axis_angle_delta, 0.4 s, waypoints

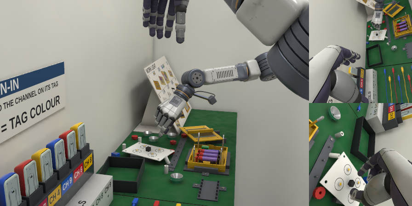R 546 -231 94, 40 -7 -91, 21 98 2, 16, tips 15 25 124, 15 69 126, 6 43 74, -10 40 66, -21 39 59. L 440 270 479, 0 0 -100, -42 91 0, 96, tips 15 12 123, 21 -106 124, 4 -106 125, -13 -107 122, -28 -104 102. Base. Camera 307 1038 538, 20 -95 -25, -98 -22 2

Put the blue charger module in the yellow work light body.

right position: 15.1 5.2 -3.5; rotation: -0.28 -0.64 -0.72 14.3; thumb: 0.0 0.0 0.0; index: 0.0 0.0 0.0; middle: 0.0 0.0 0.0; ring: 0.0 0.0 0.0; little: 0.0 0.0 0.0
left position: 0.0 0.0 0.0; rotation: -0.90 0.44 0.03 0.1
base: 0.0 0.0 0.0
